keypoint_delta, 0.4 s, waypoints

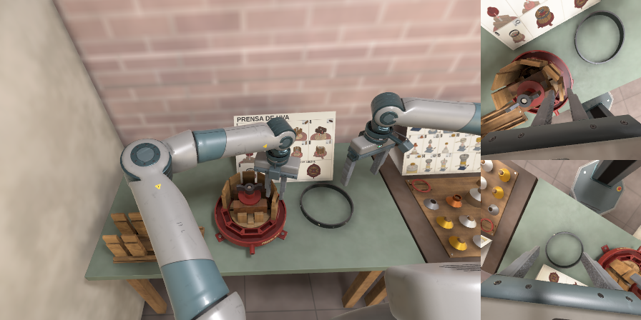R 358 676 575, 0 100 0, -93 0 -38, 108. L 81 718 542, 0 100 0, 96 0 -30, 32. Base. Camera 925, -3 71 70, 100 5 0

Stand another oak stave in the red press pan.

R500499500 L440410499497500494503500510 B500500500
